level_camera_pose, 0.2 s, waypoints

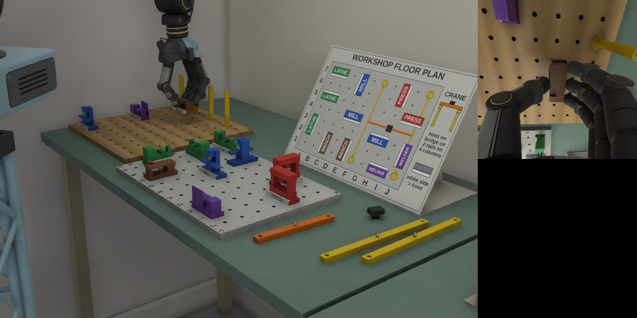R -158 468 1751, 5 100 4, 80 -6 59, 22, tips 0 -23 176, 30 22 178, 0 22 178, -30 22 178. Camera 539, 0 35 94, 100 0 0
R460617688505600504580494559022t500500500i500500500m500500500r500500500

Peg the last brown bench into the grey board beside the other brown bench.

R461611684504600505577494563007t500510497i500495498m500495499r500494498
